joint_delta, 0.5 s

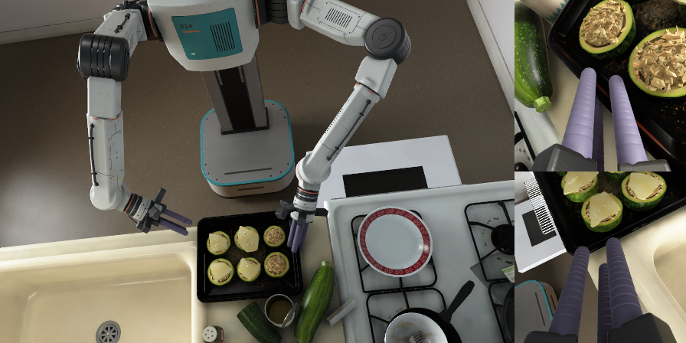R joints 127 -7 -16 97 116 -78 20, 688 -133 973, 33 75 -57, 85 3 53, 26. L joints 106 48 50 100 30 25 44, 771 194 938, 72 -31 -61, -59 -75 -31, 21. Torso joints 763. Camera 1073 192 2134, -42 -7 -90, 8 99 -11

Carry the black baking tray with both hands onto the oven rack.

R463478519472534534483500 L508494493503501506491491
